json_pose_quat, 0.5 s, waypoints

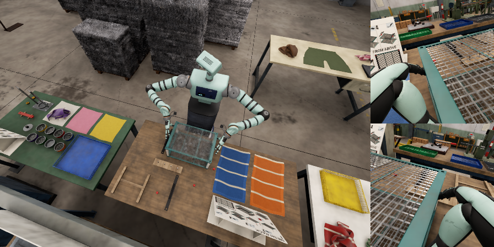R 479 -194 971, 7 56 -82, 99 -12 0, 81, tips 3 -21 97, 16 99 99, 4 132 83. L 488 180 968, 4 -57 -82, -100 -7 0, 81, tips 6 22 97, 16 -101 98, 4 -129 85. Base. Camera 1070 60 2125, -52 -13 -85, -28 96 2
{"right": {"position": [0.479, -0.194, 0.971], "rotation": [0.195, -0.715, -0.633, -0.223], "gripper": 0.081, "thumb": [0.003, -0.021, 0.097], "index": [0.016, 0.099, 0.099], "middle": [0.004, 0.132, 0.083]}, "left": {"position": [0.488, 0.180, 0.968], "rotation": [0.205, 0.698, -0.649, 0.222], "gripper": 0.081, "thumb": [0.006, 0.022, 0.097], "index": [0.016, -0.101, 0.098], "middle": [0.004, -0.129, 0.085]}, "base": [0.000, 0.000, 0.000]}

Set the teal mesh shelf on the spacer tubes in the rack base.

{"right": {"position": [0.478, -0.193, 0.967], "rotation": [0.193, -0.711, -0.637, -0.224], "index": [0.020, 0.098, 0.100]}, "left": {"position": [0.487, 0.179, 0.964], "rotation": [0.203, 0.697, -0.651, 0.222], "thumb": [0.008, 0.022, 0.096], "index": [0.019, -0.100, 0.098]}}
